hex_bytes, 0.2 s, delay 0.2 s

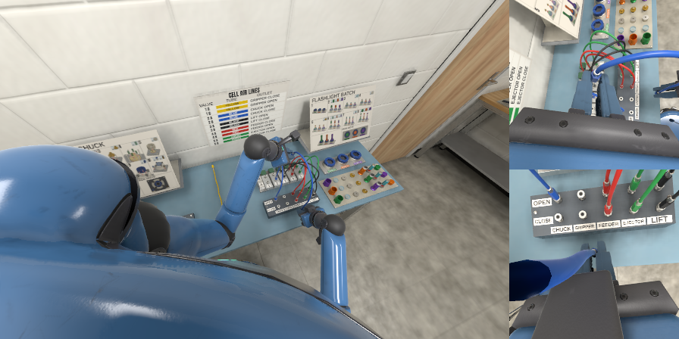R 218 763 293, -22 82 53, 92 -1 39, 11. L 136 512 427, 58 68 44, 25 37 -90, 12. Base. Head 22 55. Camera 1733, 0 82 57, 100 0 0

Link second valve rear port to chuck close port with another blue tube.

86074F85781C81D7F2FFF5ED77F8FF73381274CFEB800800800800800
